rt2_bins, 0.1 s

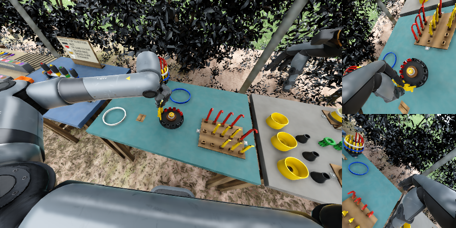R 511 -327 380, 0 0 -100, 100 0 0, 96, tips 17 -13 122, 29 106 123, 6 107 125, -18 107 121. L 489 103 206, -17 30 -94, -78 54 31, 0, tips 17 -37 123, 24 -52 124, 6 -45 63, -14 -43 57. Base. Camera 124 8 618, 60 7 -79, 11 -99 0

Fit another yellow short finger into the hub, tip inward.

0 128 128 128 128 128 128 0 128 128 128 128 128 128 128 128 128 128 128 128 128 127 127 130 128 130 254 128 128 128 128 128 128 128 128 128 128 128 128 128 128 128
